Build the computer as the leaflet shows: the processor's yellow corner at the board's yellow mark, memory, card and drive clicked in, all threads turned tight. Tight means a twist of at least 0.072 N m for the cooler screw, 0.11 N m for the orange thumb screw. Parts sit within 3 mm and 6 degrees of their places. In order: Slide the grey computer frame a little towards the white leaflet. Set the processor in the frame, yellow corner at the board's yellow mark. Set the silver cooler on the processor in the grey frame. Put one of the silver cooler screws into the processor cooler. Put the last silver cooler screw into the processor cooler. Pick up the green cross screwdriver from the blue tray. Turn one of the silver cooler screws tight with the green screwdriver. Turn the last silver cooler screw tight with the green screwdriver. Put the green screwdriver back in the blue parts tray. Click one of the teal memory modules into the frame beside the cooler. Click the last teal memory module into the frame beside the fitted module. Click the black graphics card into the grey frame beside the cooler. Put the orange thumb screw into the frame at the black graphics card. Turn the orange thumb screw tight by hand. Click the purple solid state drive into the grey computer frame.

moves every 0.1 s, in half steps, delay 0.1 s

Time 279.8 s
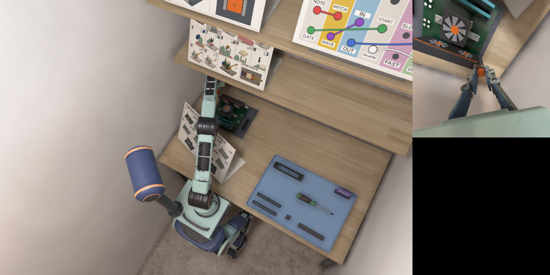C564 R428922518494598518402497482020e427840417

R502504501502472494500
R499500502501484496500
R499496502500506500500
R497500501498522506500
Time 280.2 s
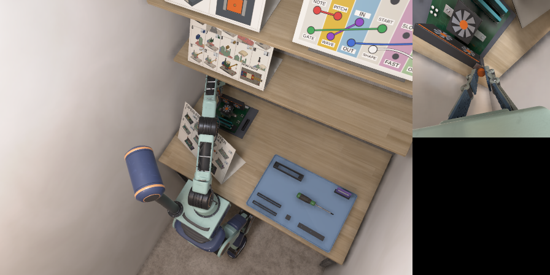C564 R428923518494598518406501467020e428841418

R498500499499518504500
hold
R500502500
R500504500
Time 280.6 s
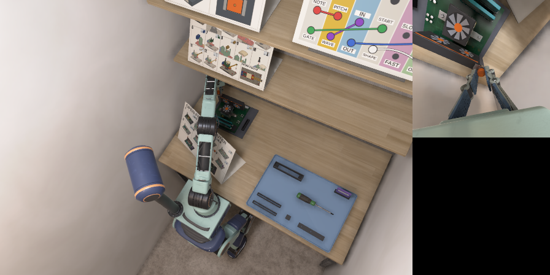C564 R428923518494598518403499477020e427841418

hold
hold
hold
R500502500
R500504500
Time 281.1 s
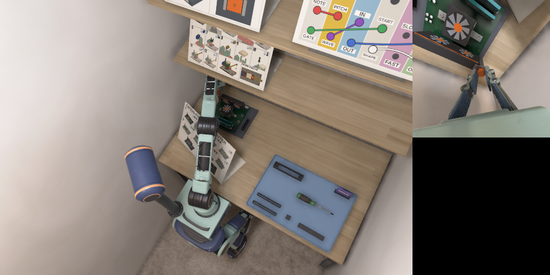C564 R428923518494598518403498477020e427841418

R500504500
hold
R500504500
hold
hold
R500506500500500500512
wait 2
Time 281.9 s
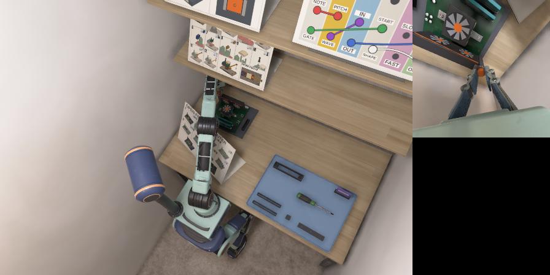C564 R428924517494598518403499477022e427841418

hold
R501496503501474496500
R501496503505430487500
R499498502507398481500
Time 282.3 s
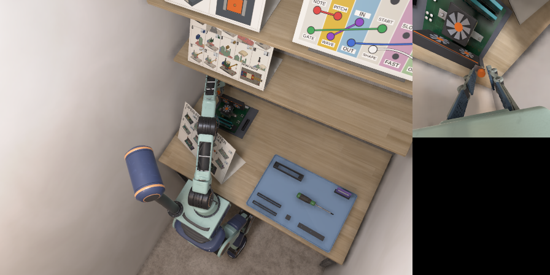C564 R428924518494598518405500469032e428841418

R500498500507390481500e526508499
R500500500506386479500
R502500501506386479500
R498500499506388479500
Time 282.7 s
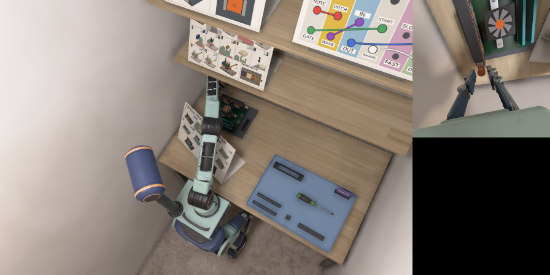C564 R429924518494598518458514410032e432842418

R500500500507390481500e524508498
R500500500507390481500
R502502501506388479500
R500502500506388479500
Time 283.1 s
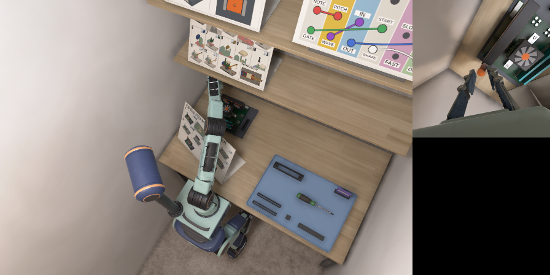C564 R428924518494598518542519411032e437844417

R500500500506388479500
R500500500506386479500e524516498
R498502499505388481500
R503502499505388481500
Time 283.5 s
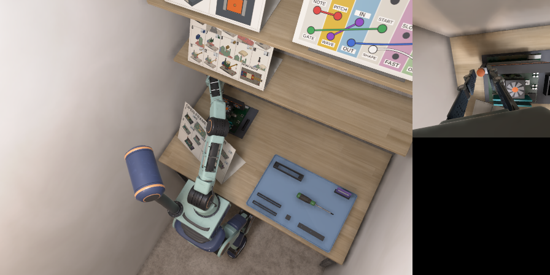C564 R428924518494598518596510475032e440847418

R500500500507388481500
R500500500508386479500
R500500500506390479500
R500500500506388479500
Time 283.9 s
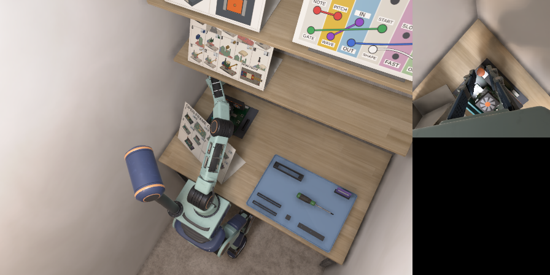C564 R428924518493598518582495557032e444849418

R500502500506390479500e516518502
R500500500506388479500
R500500500505388481500
R500500500507388481500
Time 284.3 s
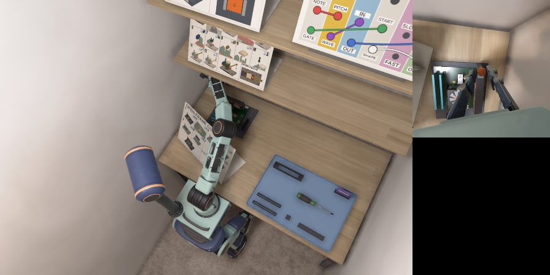C564 R428924518494598518509483598032e447853418

R500502500508388479500
R500502500506414485484
R500500500503458493500
hold
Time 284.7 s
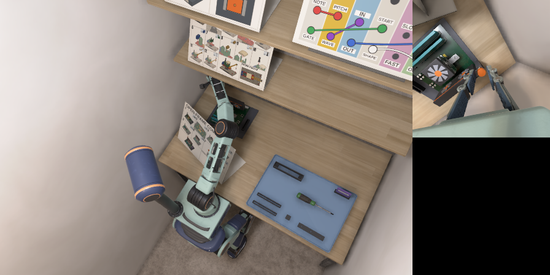C564 R428924518494598518436482575032e449855418

hold
hold
hold
R501498498499526504500e501502503
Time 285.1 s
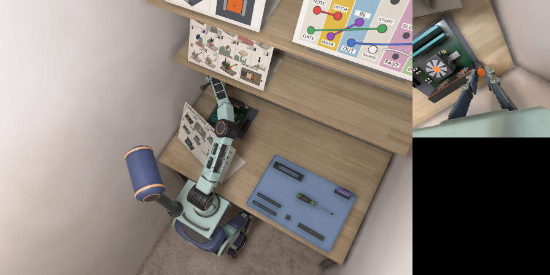C564 R428924518493598519432482571021e449855418

R501498498495572513500
R501498498493604519500
R503498499494614521500
R503498499494614521500
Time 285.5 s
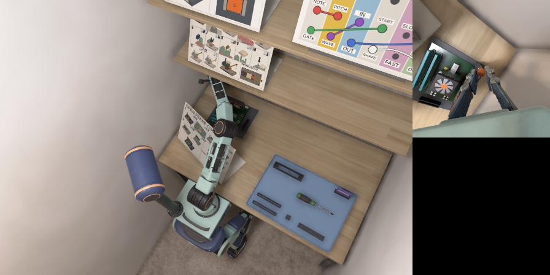C564 R428924518494598518483481597021e448854419

R503498499494612521500e491488501
R503498499493612519500
R503498499492614521500
R502498501492612521500
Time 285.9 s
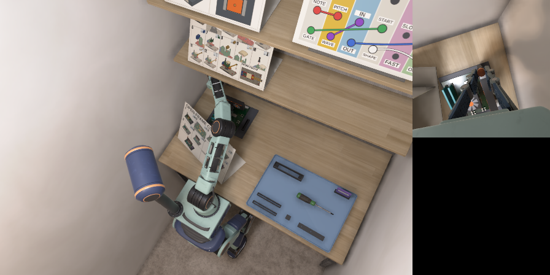C564 R428924518494598518564490576021e445851418

R502498501492612521500e485490499
R502498501493614519500
R502500501495612519500
R502500501494614521500
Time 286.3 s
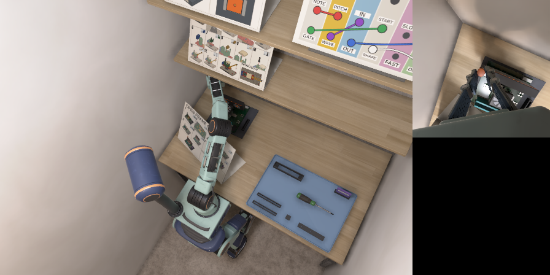C564 R428924518494598518600506501021e442848418

R502500501494614521500e487490499
R502498501494612521500
R502498501494614521500
R502498501494612521500
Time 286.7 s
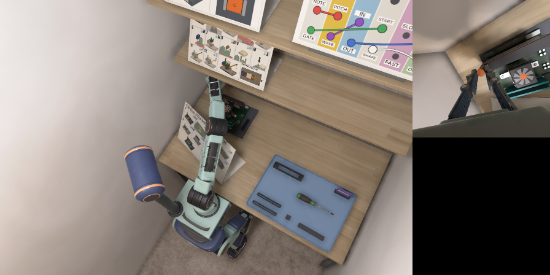C564 R428924518494598518564518425021e438845418

R502498501495612519500
R502498501495612519500e486490497
R502498501494614521500
R502498501494612521500
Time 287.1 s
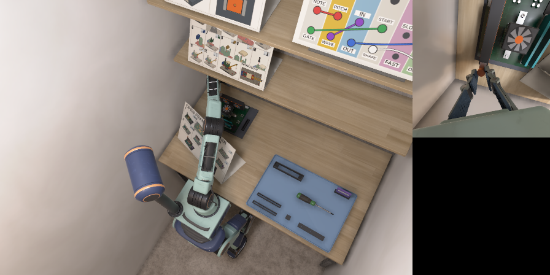C564 R428924518494598518482517403021e434843418

R502498501493612519500
R500498500493612519500
R500498500493612519500
R500498500496586516500
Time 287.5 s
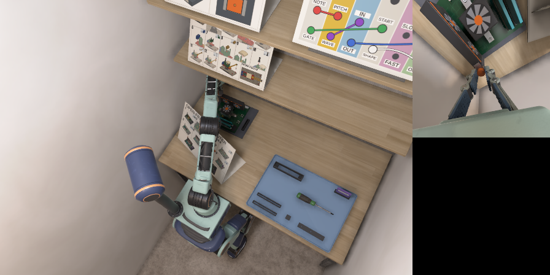C564 R428924518493598518414504449021e430842418

R500498500497542507500e498498499
R500498500499512502500
hold
hold
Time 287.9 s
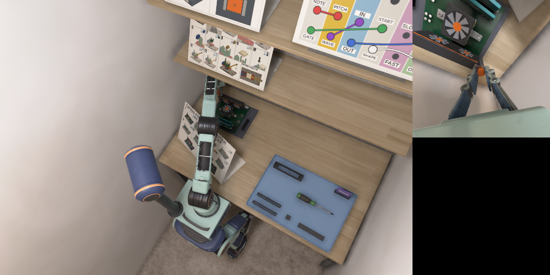C564 R428924518494598518403499477021e428841418

R500498500500500500512
hold
hold
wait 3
R500500500
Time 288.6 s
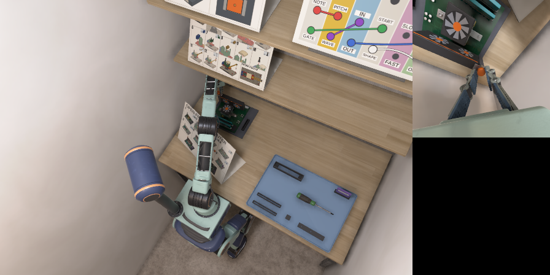C564 R428924518494598518403499477028e428841418

hold
R500502500501474496500
R501502498505428487500
R503500499505398481500
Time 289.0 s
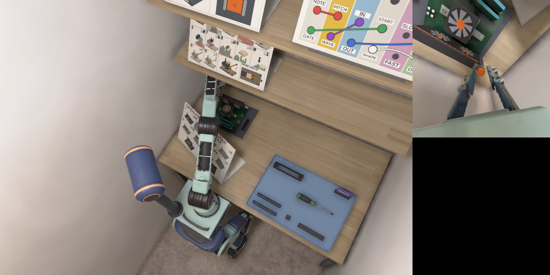C564 R428924518494598518408501462033e428841418

R500500500505390481500
R500502500506386479500e524510498
R500502500508386479500
R500500500508388479500
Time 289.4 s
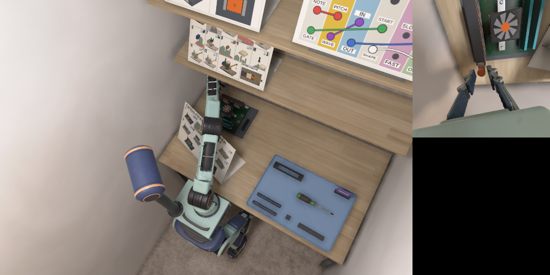C564 R428924518494598518467515407033e432842418

R500500500506386479500
R500500500506386479500
R500500500506388479500
R501500498505390481500e523514500
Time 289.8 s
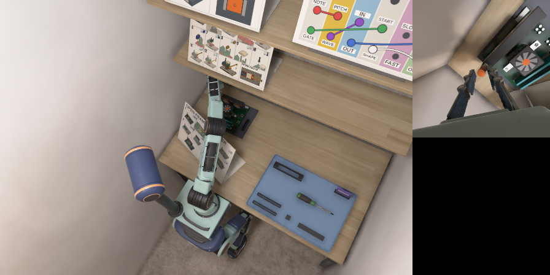C564 R428924518494598518552519417033e436844418

R500500500505390481500
R502502501506390479500
R500502500506388479500
R500500500505386481500
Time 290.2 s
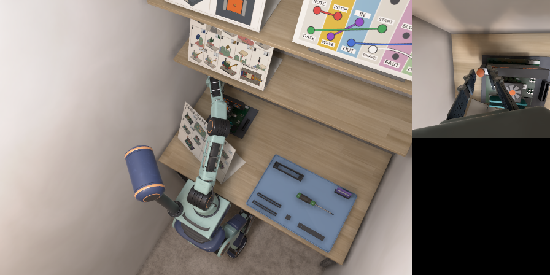C564 R428924518494598518599508485033e440846418

R500500500507386481500e521516501
R498500499508388479500
R500500500506390479500
R500502500506388479500
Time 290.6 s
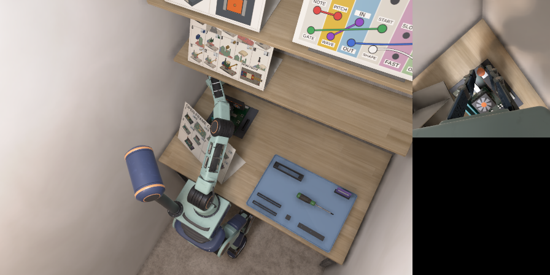C564 R428924518494598518576493565033e444849418

R502502501506386479500e518518503
R500500500506388479500
R500500500505388481500
R498500499507388481500
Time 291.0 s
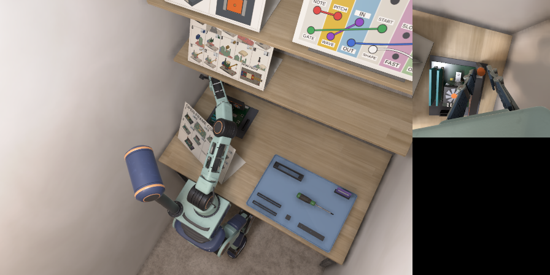C564 R428924518494598518498482598033e447853418

R500500500507390481500
R500500500504412482483e508514501
R500500500503458493500
R500502500501490498500
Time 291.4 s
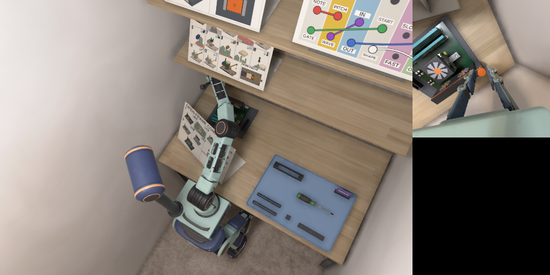C564 R428924518494598518433483572028e449855419

hold
hold
hold
R503500499498526506500
R503500499495572513500
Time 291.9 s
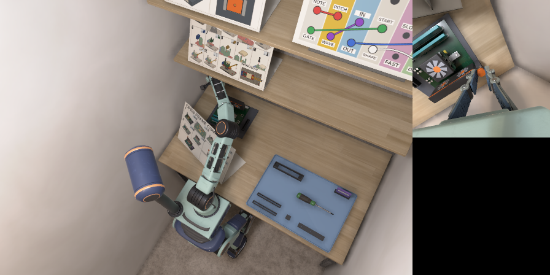C564 R428924518494598518432482572021e449856419

R502500501496602518500
R502500501495610519500
R502500501494614521500e492488499
R503500499492616521500
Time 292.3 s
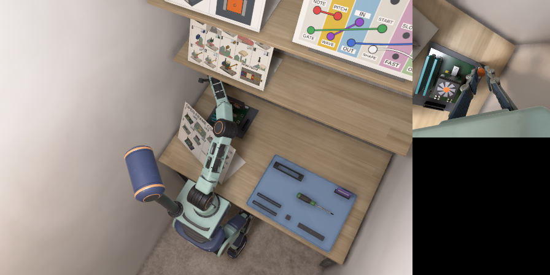C564 R428924518494598518493481598021e447853418

R503500499492616521500
R503498499493612519500
R502498501493612519500e488492498
R502498501494614521500
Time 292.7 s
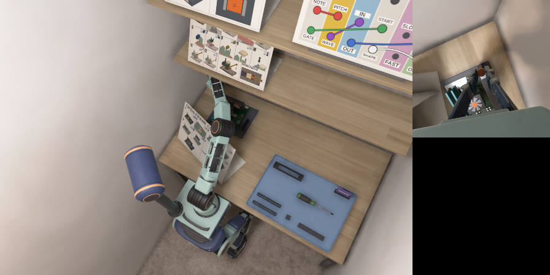C564 R428924518494598518572492569021e444850418

R502498501494616521500
R502498501492614521500
R502498501492614521500
R502500501494612521500
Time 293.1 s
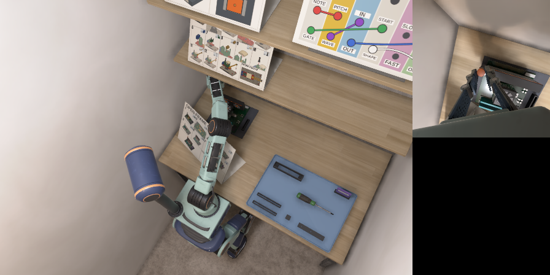C564 R428924518494598518599508490021e441847418

R502500501497612520500
R502500501495612519500e489488496
R502500501494612521500
R502500501494612521500
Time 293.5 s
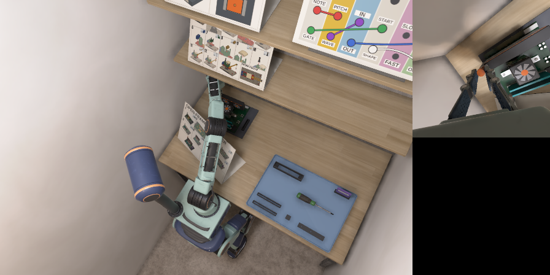C564 R428924518494598518555518419021e437845418

R502500501495614519500
R502498501495614519500
R502498501494612521500
R502498501494614521500e485494499
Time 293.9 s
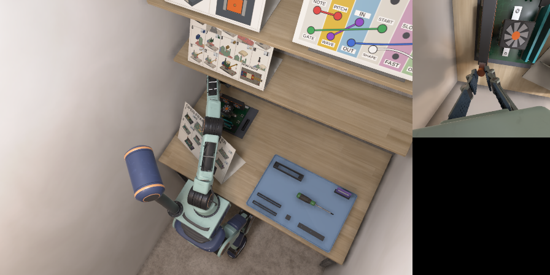C564 R428924518494598518473516405021e433843418

R500498500493614519500
R500498500493612519500
R500498500494586515500
R500500500497542507500
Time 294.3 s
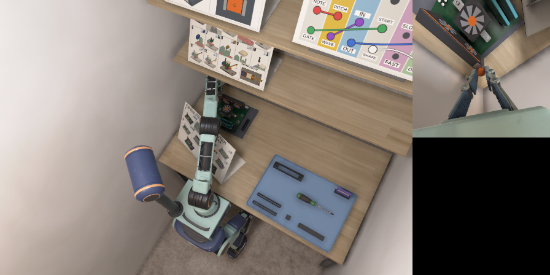C564 R428924518494598518409502459021e429841418

hold
R500500500
hold
R500500500500500500512
hold
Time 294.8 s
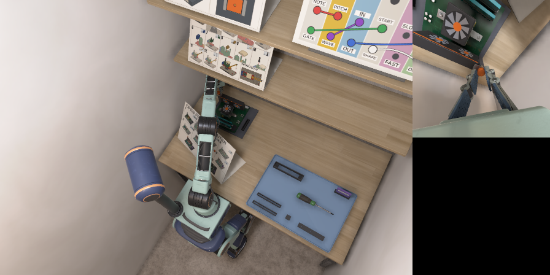C564 R428924518494598518403498477020e428841418

R500500500
hold
R500500500501474496500
R500500500505428487500
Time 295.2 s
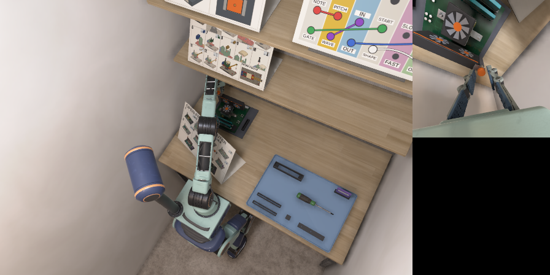C564 R428924518494598518403498477033e428841418

R500500500507398481500
R500500500507390481500e526508499
R500502500506388479500
R502502501506388479500
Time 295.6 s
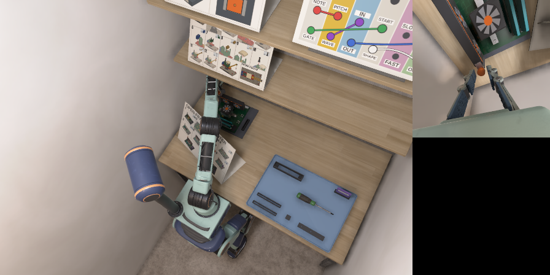C564 R428924518494598518439511421033e431842418

R498500499506386479500
R500500500508388479500e524508498
R500500500508388479500
R502500501505390481500
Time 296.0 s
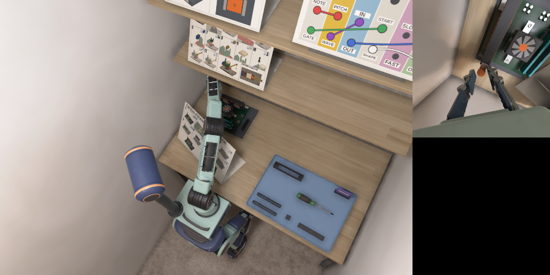C564 R428924518494598518522519404033e436844418

R500500500505388481500
R501502498506386479500
R501502498506388479500e522514500
R500500500506388479500
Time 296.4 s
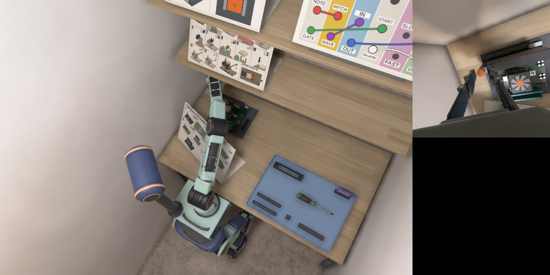C564 R428924518494598518588514455033e439846418

R502500501506386479500
R500500500505386481500
R500500500505388481500
R500502500508388479500
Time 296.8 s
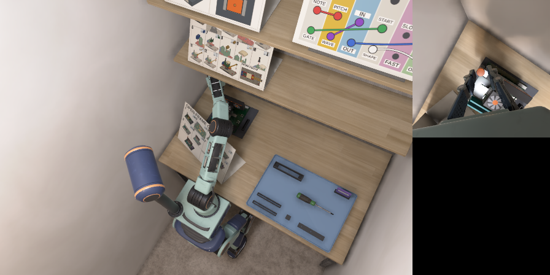C564 R428924518494598518593499538033e443849418

R498502499508386479500e519516501
R500500500506388479500
R502500501506386479500
R500500500506386479500
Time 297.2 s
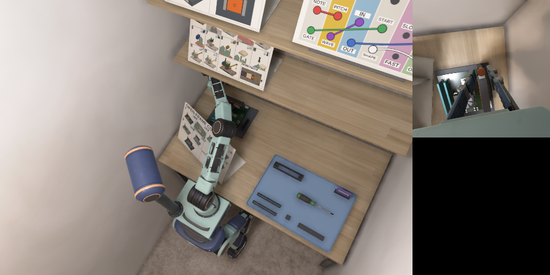C564 R428924518494598518531485594033e446852418

R500500500508388479500
R500500500507390481500e516518502
R500500500504412484483
R502502501501458492500
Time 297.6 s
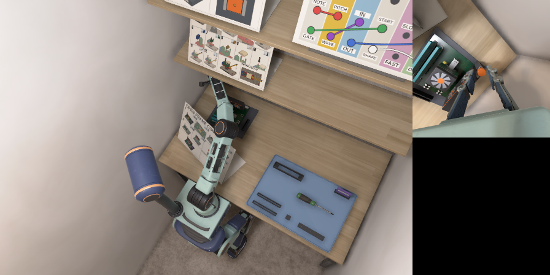C564 R428924518494598518448481583033e449855418

R498500499501490498500
hold
R501500498
hold
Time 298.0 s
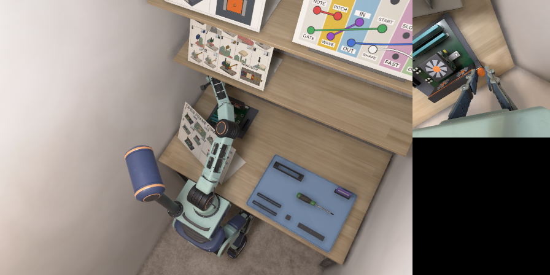C564 R428924518494598518432482571021e449856419

R501500498498526506500
R501500498495572513500
R501500498495604519500
R501500498495614519500e495486496
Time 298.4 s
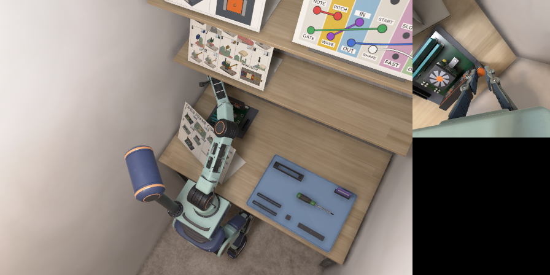C564 R428924518494598518462481591021e448855419

R500500500492612521500
R500500500492614521500
R500498500494612521500
R500498500495614519500
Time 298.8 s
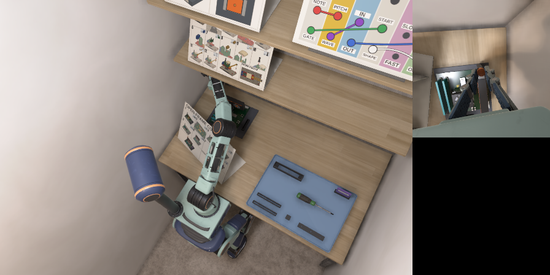C564 R428924518494598518547487587021e446852418

R500498500493612519500
R500498500492612521500e487490499
R502498501494610521500
R502498501494614521500
